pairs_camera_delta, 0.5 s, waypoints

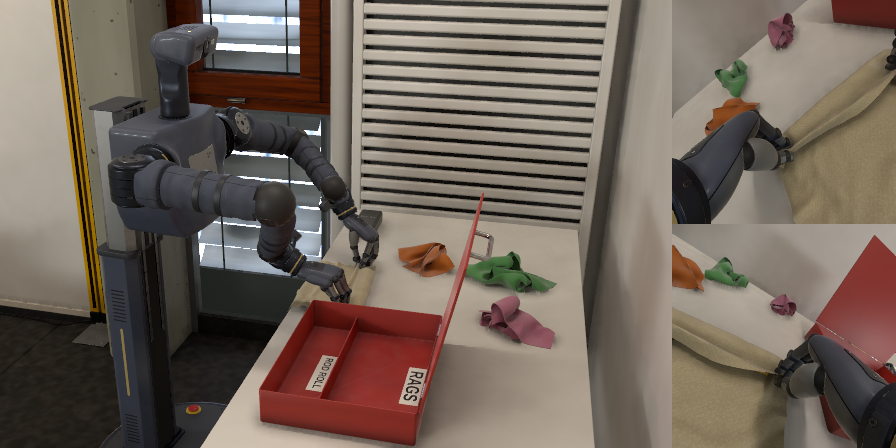R 13 194 1971, 39 85 36, 88 -22 -42, 0, tips 15 40 125, 21 54 126, 4 52 126, -13 53 123, -29 55 110. L 68 110 2172, -8 96 28, -92 -18 34, 0, tips 15 -41 126, 22 -54 127, 3 -52 126, -13 -53 122, -29 -54 110. Base. Camera 1747, 0 -93 -38

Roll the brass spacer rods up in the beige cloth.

R: position x=-20 y=-3 z=+3 rotation rx=-0.1 ry=-0.1 rz=+0.2 grip=+37 thumb thumb_x=+0 thumb_y=-20 thumb_z=-1 index index_x=+0 index_y=+18 index_z=-1 middle middle_x=+0 middle_y=+20 middle_z=-1 ring ring_x=+1 ring_y=+20 ring_z=-1 little little_x=+1 little_y=+21 little_z=-1 | L: position x=-19 y=-2 z=+6 rotation rx=+0.1 ry=-0.1 rz=+0.0 grip=+36 thumb thumb_x=+0 thumb_y=+19 thumb_z=-1 index index_x=-1 index_y=-18 index_z=-1 middle middle_x=+0 middle_y=-20 middle_z=+0 ring ring_x=+0 ring_y=-20 ring_z=-1 little little_x=+2 little_y=-20 little_z=-1 | base forward=+0 left=+0 turn_left=+0.0
